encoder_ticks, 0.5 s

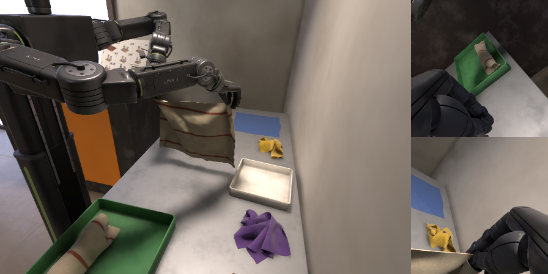R joints 78 10 -78 64 78 -39 -4, 647 110 1104, 18 25 -95, 54 78 30, 0, tips 12 39 104, 19 43 106, 2 40 106, -11 39 102, -23 40 92. L joints 113 66 -118 137 105 -44 -23, 341 128 1102, 0 0 -100, -9 100 0, 0, tips 11 -38 104, 18 -40 105, 3 -41 107, -10 -39 102, -24 -40 92. Torso joints 831. Base. Camera 755 -643 1383, -22 85 -48, 97 26 3
2936,2158,1161,2780,2932,1606,2007,0,12,39,104,19,43,106,2,40,106,-11,39,102,-23,40,92,3330,2802,710,3611,3241,1549,1788,0,11,-38,104,18,-40,105,3,-41,107,-10,-39,102,-24,-40,92,831,0,0,2048

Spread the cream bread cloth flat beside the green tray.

2917,2136,1147,2771,2899,1628,2032,0,17,68,88,15,23,96,4,29,101,-11,38,102,-23,41,92,3298,2842,687,3636,3206,1568,1754,0,17,-65,89,15,-25,97,5,-30,100,-10,-38,102,-23,-40,92,831,0,0,2048
